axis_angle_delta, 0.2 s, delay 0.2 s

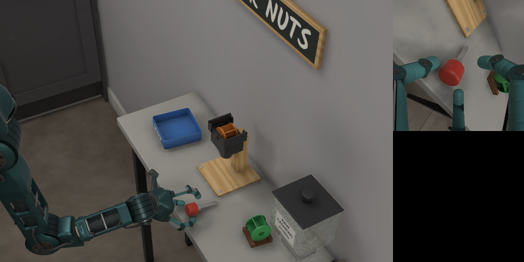R 514 -128 41, 81 -15 -56, 12 -90 41, 63, tips 0 -40 153, 35 20 153, -34 20 152. Base. Camera -126 -974 1343, 45 57 -69, 78 -62 0

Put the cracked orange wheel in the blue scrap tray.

position: 2.9 0.9 7.1; rotation: 0.26 0.17 -0.95 10.9; thumb: 0.0 0.0 0.0; index: 0.0 0.0 0.0; middle: -0.1 0.0 0.0
base: 0.0 0.0 0.0
